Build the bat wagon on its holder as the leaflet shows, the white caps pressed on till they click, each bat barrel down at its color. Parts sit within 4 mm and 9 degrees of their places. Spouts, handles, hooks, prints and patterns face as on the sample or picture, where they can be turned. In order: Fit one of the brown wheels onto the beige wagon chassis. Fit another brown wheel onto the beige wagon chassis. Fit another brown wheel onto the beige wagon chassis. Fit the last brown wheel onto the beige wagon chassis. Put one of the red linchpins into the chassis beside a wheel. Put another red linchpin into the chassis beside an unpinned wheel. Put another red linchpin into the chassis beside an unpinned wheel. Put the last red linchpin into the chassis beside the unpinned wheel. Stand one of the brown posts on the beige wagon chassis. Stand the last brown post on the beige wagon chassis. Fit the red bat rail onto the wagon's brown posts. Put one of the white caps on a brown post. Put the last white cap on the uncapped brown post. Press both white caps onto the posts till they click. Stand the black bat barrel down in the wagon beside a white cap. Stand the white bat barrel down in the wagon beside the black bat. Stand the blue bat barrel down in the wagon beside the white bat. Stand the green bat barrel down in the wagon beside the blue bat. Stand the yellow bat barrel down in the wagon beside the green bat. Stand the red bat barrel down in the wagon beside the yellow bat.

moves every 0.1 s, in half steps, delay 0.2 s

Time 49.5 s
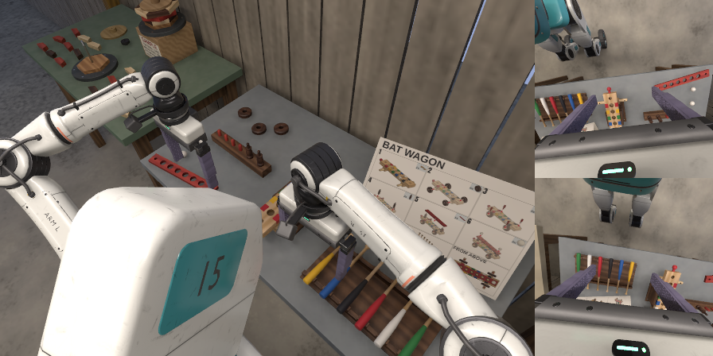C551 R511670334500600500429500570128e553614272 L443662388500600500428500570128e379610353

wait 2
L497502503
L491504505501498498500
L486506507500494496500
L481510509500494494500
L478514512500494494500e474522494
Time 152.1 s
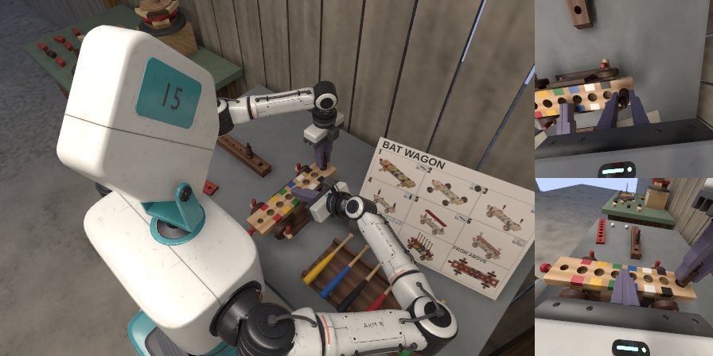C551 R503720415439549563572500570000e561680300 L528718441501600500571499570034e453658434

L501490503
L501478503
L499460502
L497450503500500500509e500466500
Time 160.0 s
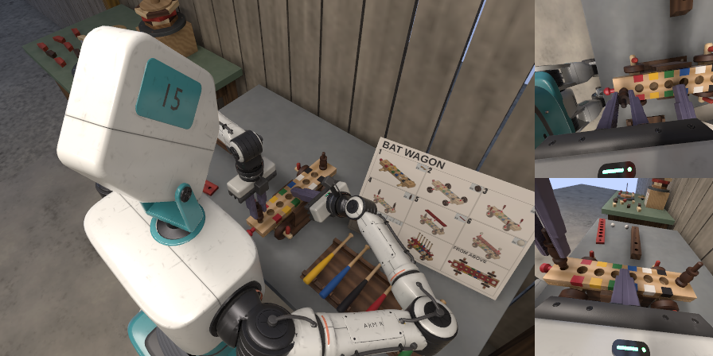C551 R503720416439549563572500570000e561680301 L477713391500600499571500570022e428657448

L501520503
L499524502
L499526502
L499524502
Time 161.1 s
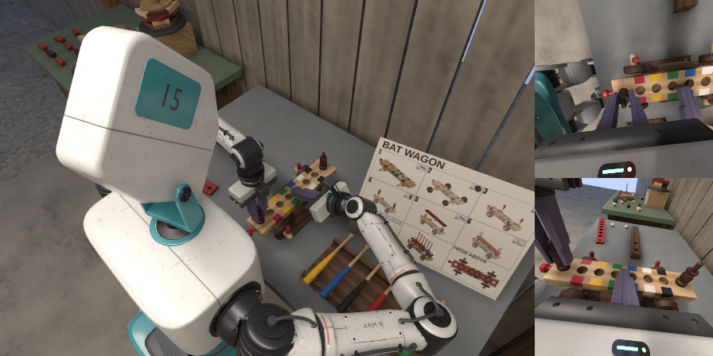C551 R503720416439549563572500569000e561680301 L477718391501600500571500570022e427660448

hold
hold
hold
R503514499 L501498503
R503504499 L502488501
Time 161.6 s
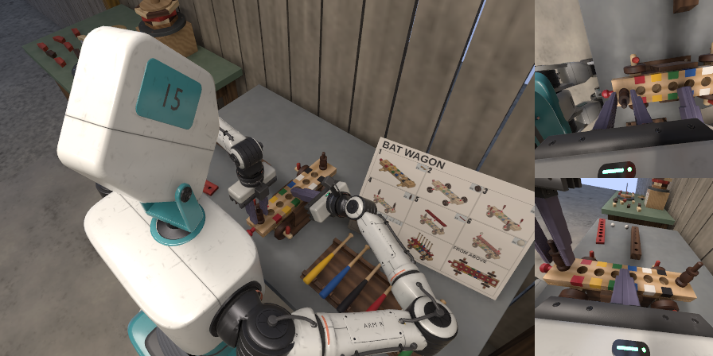C551 R503720416439549563572500570000e561680301 L477719391501600500571500570035e427660448

R503492499 L500476500
R508474492499498497500 L499460502
R514460482500496496500 L496448505499500502530
R531468461499490491500 L482458516503500503500
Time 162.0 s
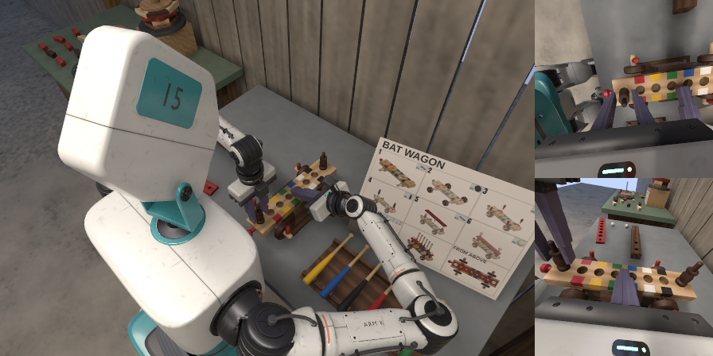C551 R503720416440550562572500569000e562679301 L477716391501600500571500570035e427659448

R549482440499484487500 L465480531506498507500e468478510
R559494425501478483500 L447506549507496509500e443474513
R565498417501476481500 L432526565510496513500e427484515
R569502414499476482500 L423534570512494514500
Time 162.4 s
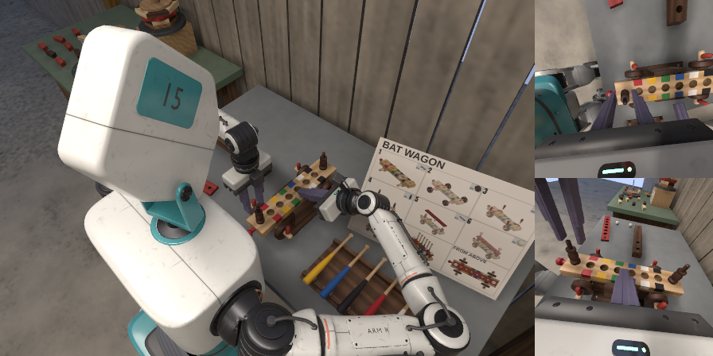C551 R510714407439554558567496574000e564675294 L473708395498600501571500570037e424653449

R570502415499476482500 L422534572512494514500
R570502415500476480500e500476454 L422534572512496514500
R570504415498476480500e499474456 L422536572512496514500
R570504415500476480500e497482462 L422536572512494514500
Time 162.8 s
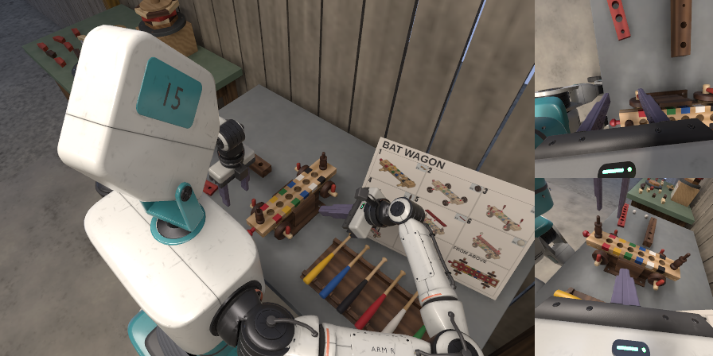C551 R524713389438562547552487585000e564671282 L457714410489599509568501573065e407653452

R573504413499474482500e495484461 L421534571511494515500
R573502413497474481500 L423532570512496514500
R573502413498476480500 L423534570512496514500
R575502414500476480500 L422534572512494514500
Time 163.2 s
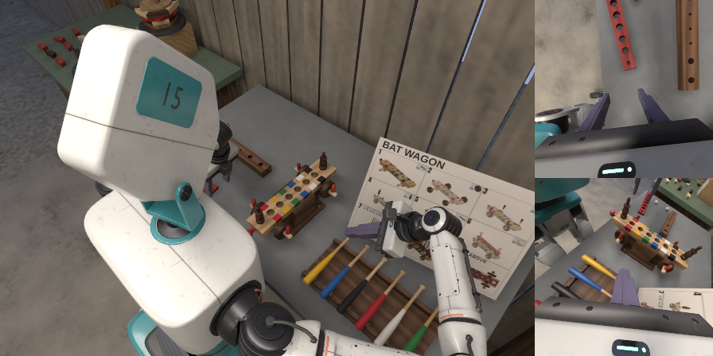C551 R540714370440571536534481592000e563666272 L440722426479596516565502576065e388656450

R572502415499476482500 L424532572512494514500
R566502426499478482500 L424532572514496514500
R557502437498482484500 L423532570514496514500
R539502453498488488500 L423532570512494512500
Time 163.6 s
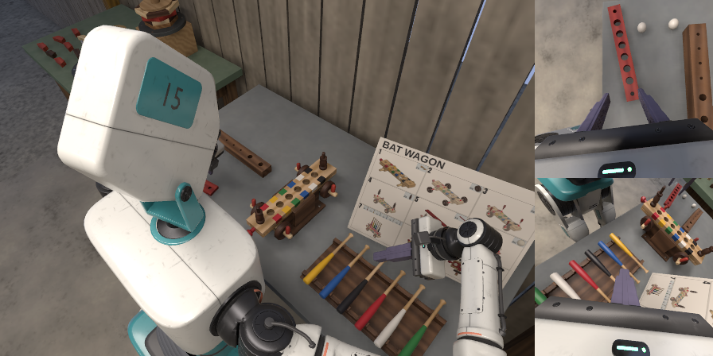C551 R555714351445580526514478597000e562664265 L423729441468592522562502579065e372659445

R522502472499492493500 L426532569512494512500
R512502488 L433528563511496511500
L443524552509498510500
L460516538508498508500
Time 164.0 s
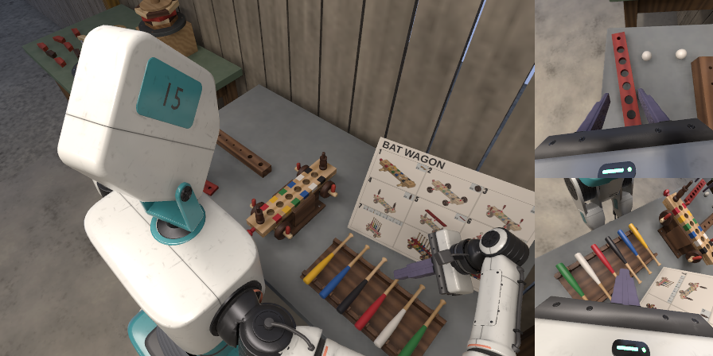C551 R564714341450584520502478597000e561662262 L406736457459586529558501581065e361660440

L477510523
L489504511
L497502503502500501500
hold
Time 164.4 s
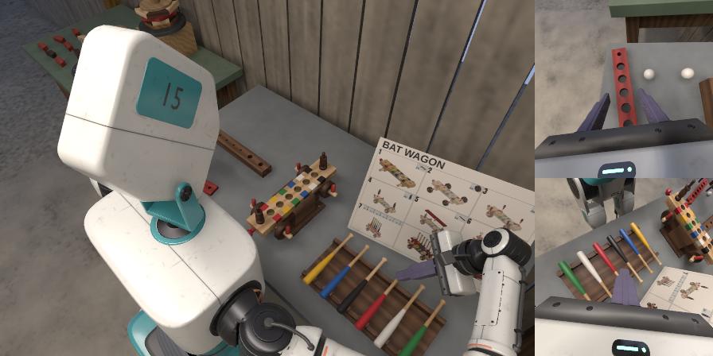C551 R565714340450584520502478598000e561662262 L397740466453582532557500582065e357660437

hold
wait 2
L501500498
hold
hold
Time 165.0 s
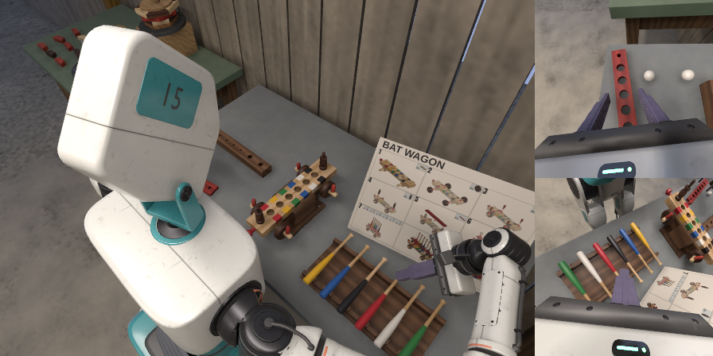C551 R565714340450585520502478598000e561662262 L396740466453582533557500582065e357661437

hold
L501514498
L501528498
L501532498
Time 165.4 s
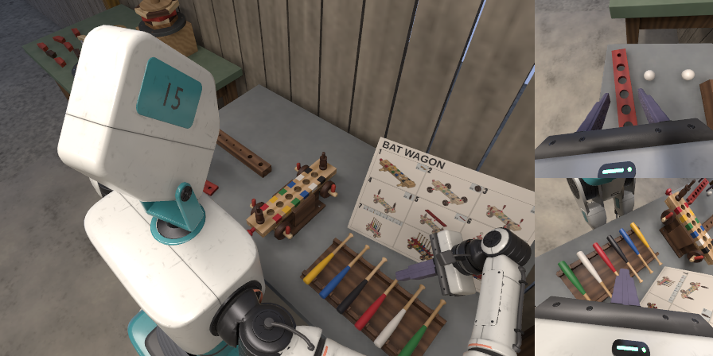C551 R565714340450585520502478598000e561662262 L397741466453582533557500582065e357661437

L503528499
L502516501
hold
hold
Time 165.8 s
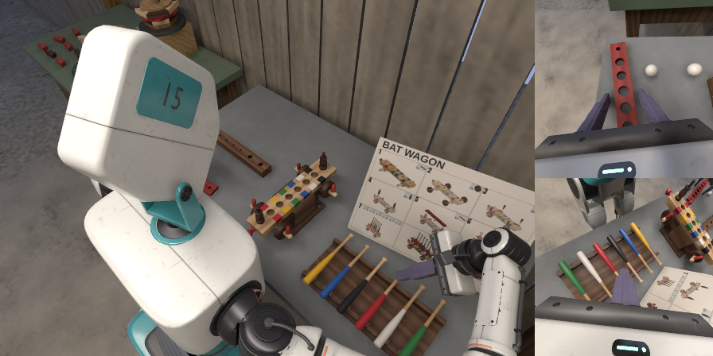C551 R565714340450585520502478598000e561662262 L397747465453582533557500582065e359662438

L499500497498500499460
L500500500498500499460
L500500500500500500460
L500500500500500500460
L500500500500500500490
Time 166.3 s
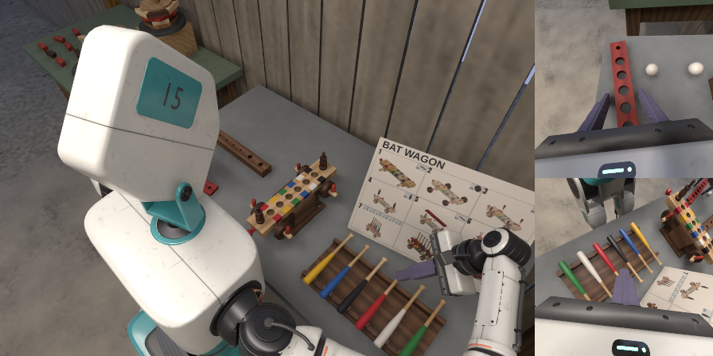C551 R565714340450585520502478598000e561662262 L397747465453582532557500582055e359662438

L500500500500500500490
L500500500500500500490
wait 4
L500490500
L503476499
L518460492500506500500
L537450485500514500500e509486510
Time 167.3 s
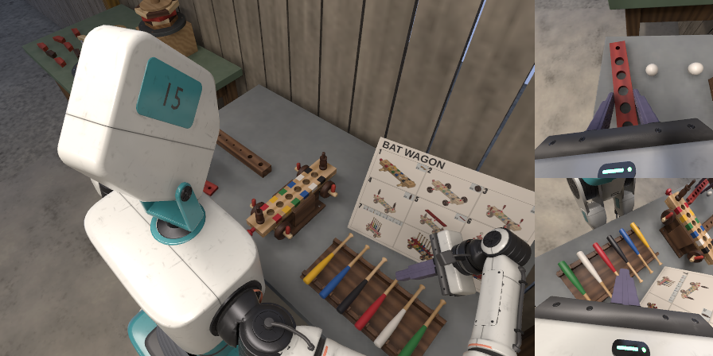C551 R565714340450585520502478598000e561662262 L397747465453582532557500582044e359662438

L562448476498524499500e525490517
R500500500 L580450469499530497500e538496524
L587454463497532497500e547496528
L589452464497534497500
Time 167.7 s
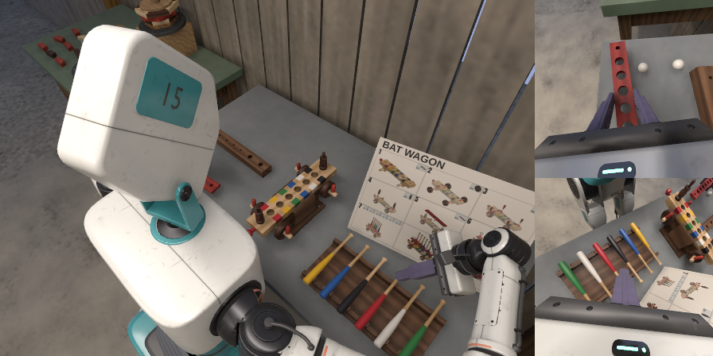C551 R565714340450585520502478598000e561662262 L405737462458583536565500576044e361660440

L590452462497534497500
L592454462497534497500
Re500502500 L592454462497532497500e574482526
Re500504500 L590454462498532495500e578462522
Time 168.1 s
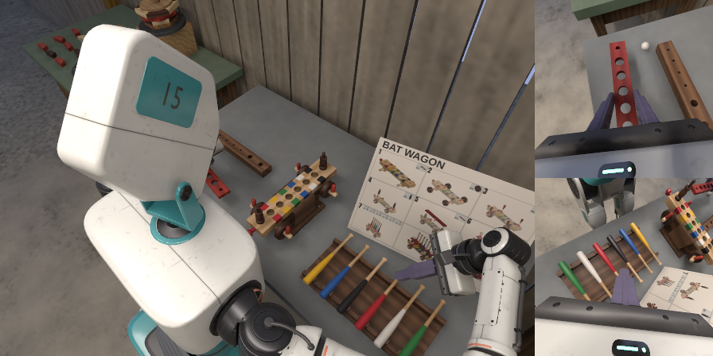C551 R565714340450585520502478598000e561662262 L424726454470584544582499557044e373659446

Re501494498 L590452462500534496500e578440515
L591452460497534497500e578424506
L591452460497534497500e573418496
L590452462497534497500e567436491
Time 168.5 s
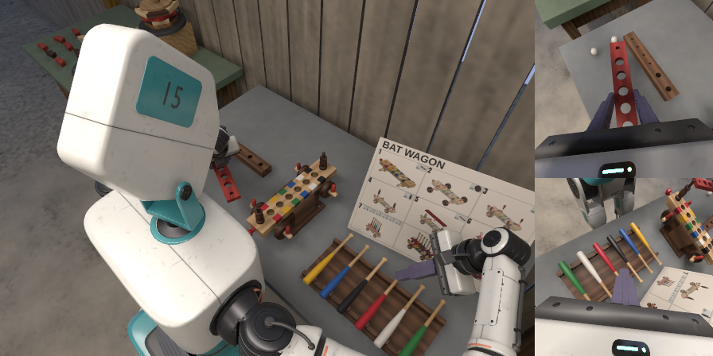C551 R565714340450585520502478598000e561662262 L444716445484586549594497534044e390651451

L588454461497534497500e560458491
L586456460498534495500
L583462463500534496500
L577470465502534496500
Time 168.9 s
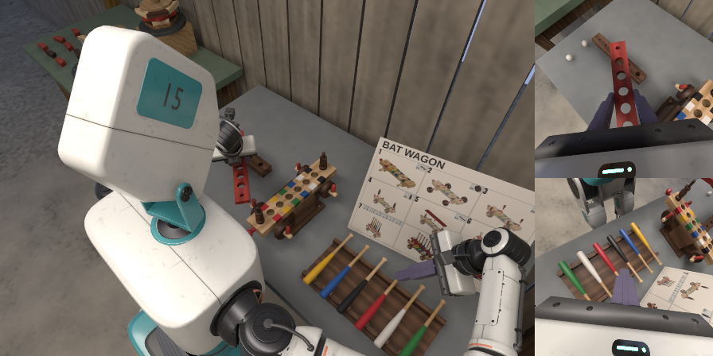C551 R565714340450585520502478598000e561662262 L463706436499587549600496509044e406637449

L571478469501534498500
L564484472503534499500
L556494476504534500500
L550502478505536498500
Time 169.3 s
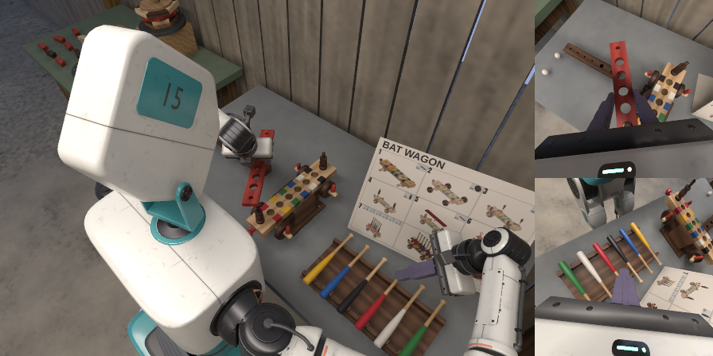C551 R565714340450585520502478598000e561662262 L480699429513587548598495483044e417633447

L545506480505536498500
L543508481506536500500e515498495
L541510480508536501500e517502496
L541510480506534500500e513514501
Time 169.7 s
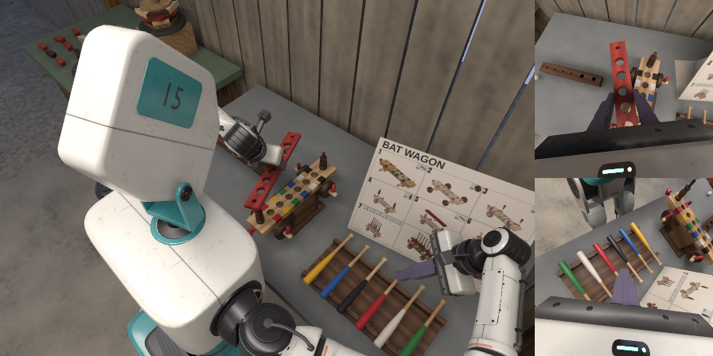C551 R565714340450585520502478598000e561662262 L492699424526585546590495457044e422633446

L536510482504530500500e510520502
L532506485504526500500
L522504490504518500500
L511502494502510501500
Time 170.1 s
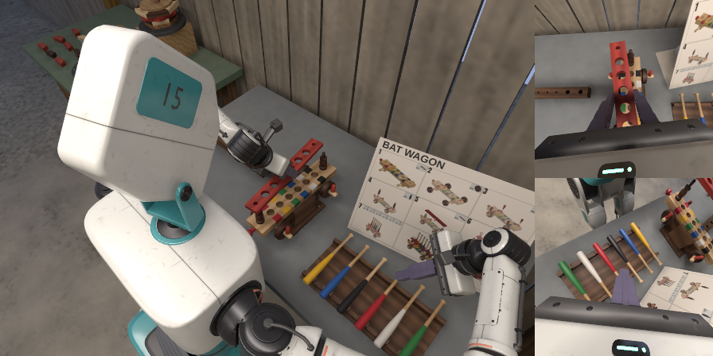C551 R565714340450585520502478598000e561662262 L501701419537583542577499436044e425635446

L505502498500506500500
L503500499
hold
hold
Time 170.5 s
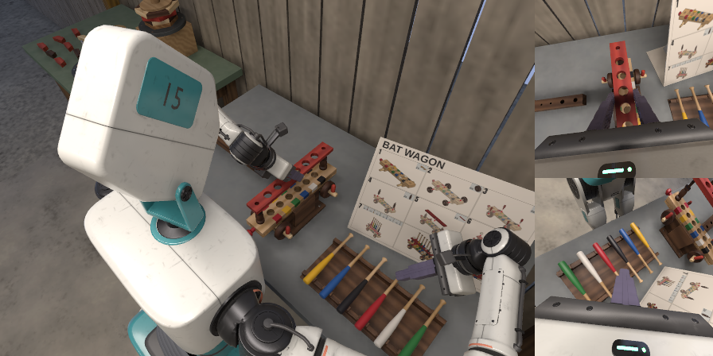C551 R565714340450585520502478598000e561662262 L504702418541582540570500428044e426636446

L500502500
L500506500
L500510500
L500514500
L500520500
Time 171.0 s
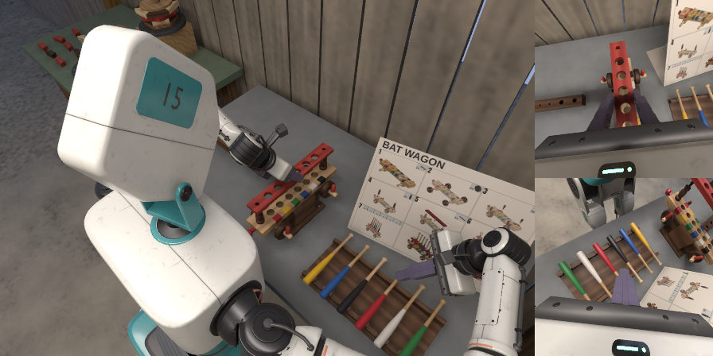C551 R565714340450585520502478598000e561662262 L504703418541582540570500428044e426637446

L498524499
L498520499
L501516498
hold
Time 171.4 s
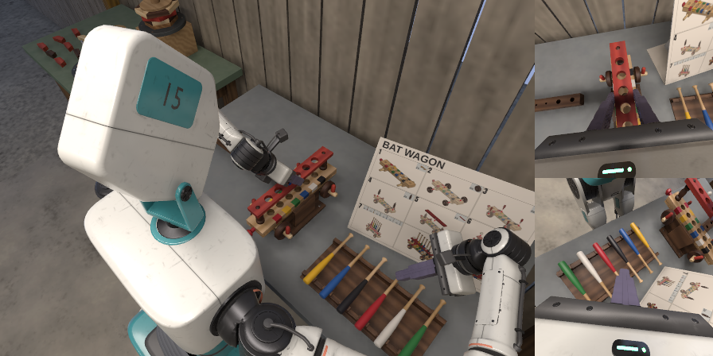C551 R565714340450585520502478598000e561662262 L504708418541582540570500428044e427639446

L500502500
hold
hold
L500500500500500500513
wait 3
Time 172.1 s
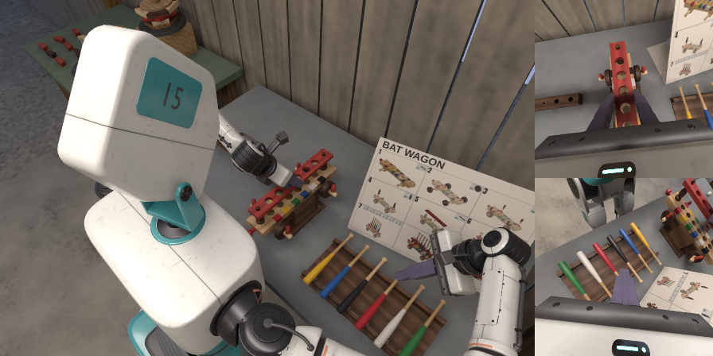C551 R565714340450585520502478598000e561662262 L504709418541582540570500428044e427640446

hold
hold
hold
L500490500
L497478501499500502493
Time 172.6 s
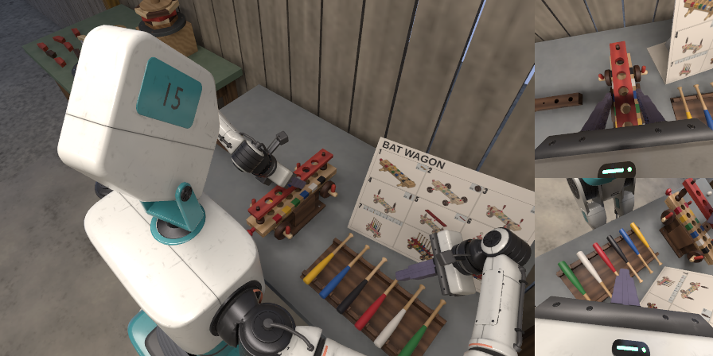C551 R565714340450585520502478598000e561662262 L504709418541582540570500428057e427640446

L485466509498496504500
L470460520495492507500
L447466534491486511500
L429476546488482514500
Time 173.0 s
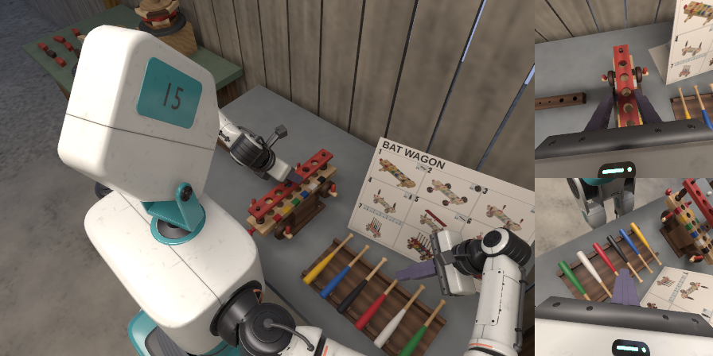C551 R565714340450584520502478598000e561662262 L502704419538583540571501430050e425638446

L419490555485480515500
L414500555485480515500
L414508555484480513500e413514505
L417514552482480512500e413516500
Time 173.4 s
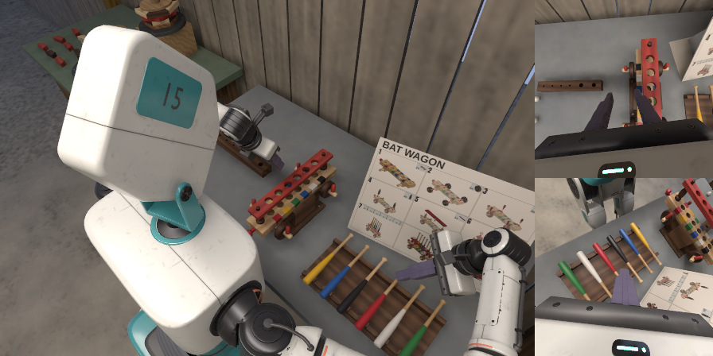C551 R565714340450584520502478598000e561662262 L486699429525590535580502439050e411637449

L417524552483482510500e413524496
L417532552482482508500
L420538551482482508500
L420540551482484506500
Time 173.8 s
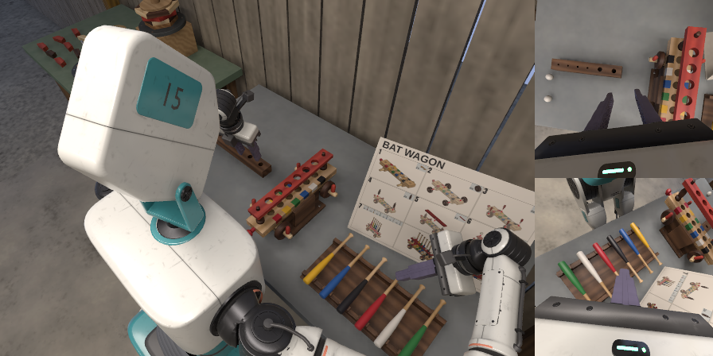C551 R565714340450584520502478598000e561662262 L468703441513596525587501451050e391641449

L420540551481484505500
L420540551481484505500
L421540549482484506500
L423540550482484506500
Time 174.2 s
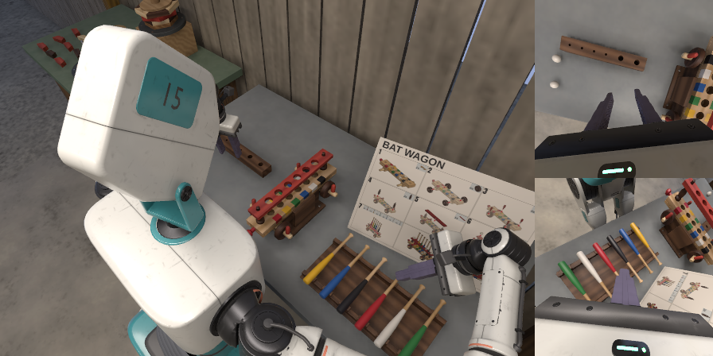C551 R565714340450584520502478598000e561662262 L450712452507599511593498462050e372649445

L423540550481484505500
L421540549481484505500
L421538549482484506500
L423538550482484506500
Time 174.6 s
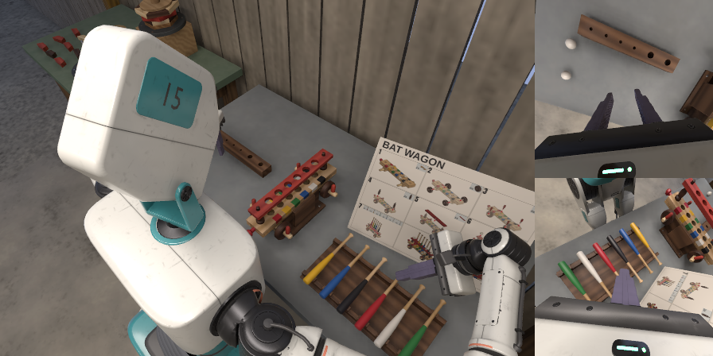C551 R565714340450584520502478598000e561662262 L433721463503600497597496474050e361654440

L423540550481484505500
L422540552481484505500
L423538550482486506500
Re502500501 L425536549482486506500e524498516
